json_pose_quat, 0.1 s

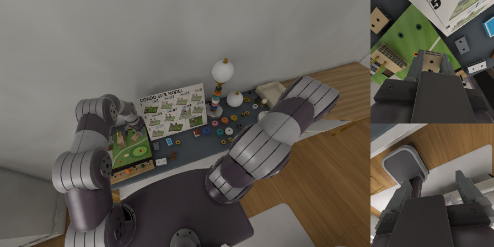R 139 -389 139, 1 -1 -100, -26 -97 0, 94. L 519 89 118, 1 -1 -100, -75 -66 0, 35. Base. Camera 9 -26 874, 52 -19 -83, -34 -94 0
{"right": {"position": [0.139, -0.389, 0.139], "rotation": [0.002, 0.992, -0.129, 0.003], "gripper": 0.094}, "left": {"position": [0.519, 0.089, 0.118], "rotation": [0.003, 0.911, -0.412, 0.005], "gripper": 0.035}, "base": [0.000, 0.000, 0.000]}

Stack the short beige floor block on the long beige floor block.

{"left": {"position": [0.549, 0.146, 0.125], "rotation": [-0.002, 0.968, -0.251, 0.004], "gripper": 0.000}}
